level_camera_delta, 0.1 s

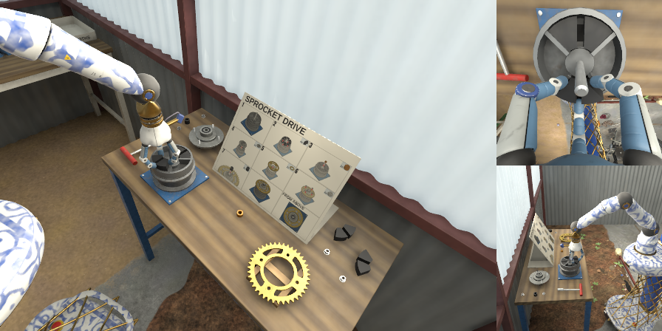R -228 643 628, 2 100 0, 30 0 -95, 41, tips 0 -29 147, 25 13 145, -26 14 146. Base. Camera 756, 5 72 69, 100 -7 0

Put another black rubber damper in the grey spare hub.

R501502500500500500485t500501499i498500500m502499499 B500500500
